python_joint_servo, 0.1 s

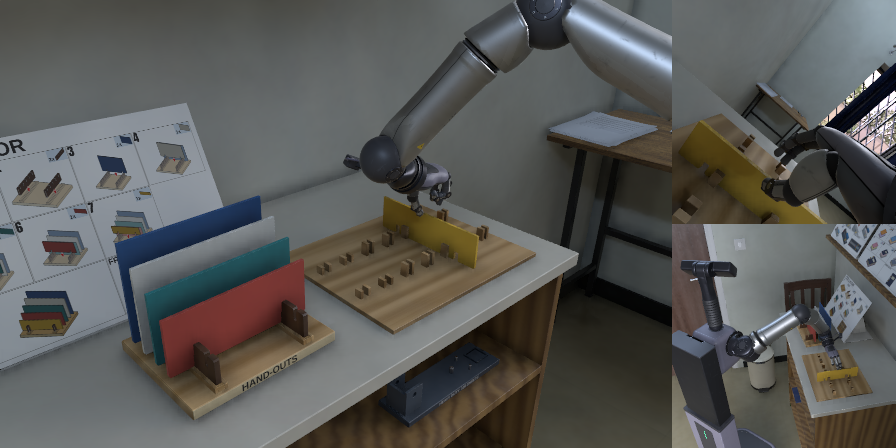R joints 126 32 2 86 107 86 -18, 405 -454 92, -13 -36 -93, -72 -61 34, 28, tips 12 19 104, 20 60 106, 5 60 105, -8 34 55. Torso joints 801. Base. Camera 506 524 524, 5 -90 -44, -100 -6 0
arm.servo_j([2.191, 0.553, 0.037, 1.502, 1.873, 1.501, -0.314])
arm.gripper.move(0.028)
arm.move_thumb(0.012, 0.019, 0.104)
arm.move_index(0.020, 0.060, 0.106)
arm.move_middle(0.005, 0.060, 0.105)
arm.move_ring(-0.008, 0.034, 0.055)
torso.move(0.801)
base.move(0.000, 0.000, 0.000)

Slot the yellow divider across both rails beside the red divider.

arm.servo_j([2.181, 0.557, 0.038, 1.493, 1.875, 1.499, -0.313])
arm.move_thumb(0.013, 0.019, 0.104)
arm.move_ring(-0.008, 0.034, 0.056)
